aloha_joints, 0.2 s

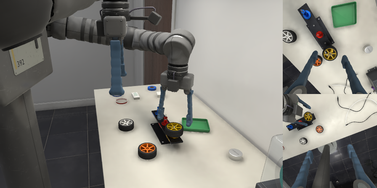R joints 105 38 -84 120 -113 120 -140, 399 -115 298, 0 0 -100, 7 -100 0, 124. L joints 77 15 -79 81 -142 117 -89, 567 20 116, 0 0 -100, 91 -41 0, 88. Camera 486 -660 491, -5 92 -39, 100 5 0
[1.352, 0.260, -1.387, 1.410, -2.483, 2.037, -1.552, 0.71, 1.824, 0.656, -1.458, 2.099, -1.972, 2.092, -2.450, 1.00]

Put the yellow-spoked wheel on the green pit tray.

[1.315, 0.259, -1.408, 1.392, -2.481, 1.978, -1.534, 0.63, 1.824, 0.656, -1.458, 2.099, -1.972, 2.092, -2.450, 1.00]
